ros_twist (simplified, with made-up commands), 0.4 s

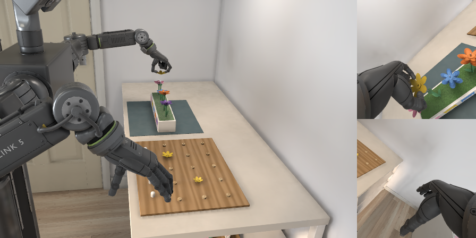R 360 -439 287, 0 0 -100, 100 0 0, 81, tips 13 -10 103, 18 89 104, 3 90 105, -11 90 102, -24 88 86. L 437 594 195, 0 0 -100, -100 -9 0, 21, tips 14 -16 91, 14 -62 92, 5 -37 56, -8 -34 50, -18 -34 45. Base. Camera 376 -924 661, 9 90 -42, 100 -8 4

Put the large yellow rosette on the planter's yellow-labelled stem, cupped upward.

right_twist: {linear: {x: 0.000, y: 0.000, z: 0.000}, angular: {x: 0.00, y: 0.00, z: 0.00}}
right_gripper: {position: 0.081}
right_thumb: {thumb_x: 0.000, thumb_y: 0.000, thumb_z: 0.000}
right_index: {index_x: 0.000, index_y: 0.000, index_z: 0.000}
right_middle: {middle_x: 0.000, middle_y: 0.000, middle_z: 0.000}
right_ring: {ring_x: 0.000, ring_y: 0.000, ring_z: 0.000}
right_little: {little_x: 0.000, little_y: 0.000, little_z: 0.000}
left_twist: {linear: {x: -0.003, y: -0.001, z: -0.055}, angular: {x: 0.00, y: 0.00, z: 0.02}}
left_gripper: {position: 0.006}
left_thumb: {thumb_x: 0.000, thumb_y: 0.000, thumb_z: 0.000}
left_index: {index_x: 0.000, index_y: 0.000, index_z: 0.000}
left_middle: {middle_x: 0.000, middle_y: 0.000, middle_z: 0.000}
left_ring: {ring_x: 0.000, ring_y: 0.000, ring_z: 0.000}
left_little: {little_x: 0.000, little_y: 0.000, little_z: 0.000}
cmd_vel: {linear: {x: 0.000, y: 0.000}, angular: {z: 0.000}}
